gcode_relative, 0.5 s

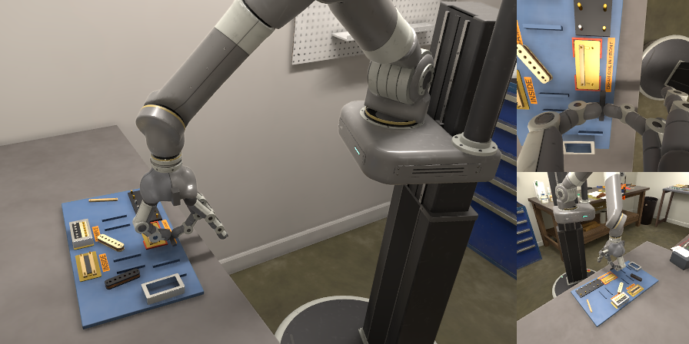R 575 147 926, 0 1 -100, -96 -29 -1, 2, tips 0 -14 158, 30 105 171, 0 11 160, -30 106 170. Base. Camera 514 966 1566, -13 -85 -51, -99 12 4

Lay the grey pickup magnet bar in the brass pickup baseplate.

G91 G1 X39.3 Y-43.1 Z-2.6 A2.5 B-1.7 C0.4 S0.0
M100 (index) 0.0 -1.3 0.4
M100 (ring) 0.0 -3.7 2.3
